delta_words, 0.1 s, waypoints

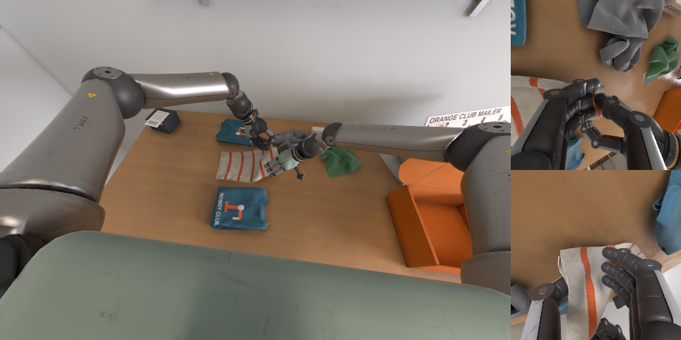R 75 637 416, -55 82 13, -65 -33 -68, 17, tips 0 -20 145, 23 18 146, 0 15 147, -23 15 147. L 54 574 504, 50 87 -6, 86 -50 -10, 0, tips 0 7 143, 23 -4 145, 0 -11 147, -23 -5 145. Base. Head 7 57. Camera 1502, 0 84 54, 100 0 0

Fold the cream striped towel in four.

R right 4 down 2 away 4 tipaway 0 close 12t500506500i500494500m500492500r500493500 L right 0 tipaway 0t500494498i500500500m500507498r500500500 B500500500 E500500
